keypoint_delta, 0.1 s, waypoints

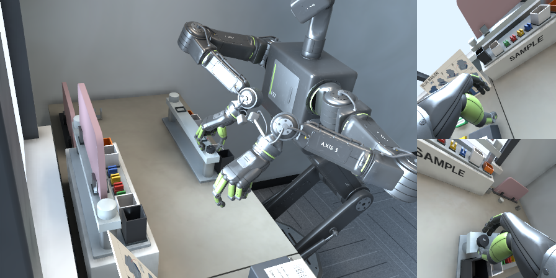R 83 751 1146, -1 100 0, -99 -1 12, 35, tips 15 22 124, 24 72 125, 6 72 125, -10 41 65, -22 39 59. L 127 656 781, 0 100 -1, 89 0 45, 51, tips 15 -14 124, 24 -80 125, 6 -80 125, -10 -41 66, -21 -39 60. Base. Camera 879, 5 53 85, 99 -10 0

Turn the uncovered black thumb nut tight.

R500499502500500531501500469t500500500i500500500m500500500r500499501l500500500 L501500501503499501495499497t500502500i500500500m500499500r500500500l500500500 B500500500
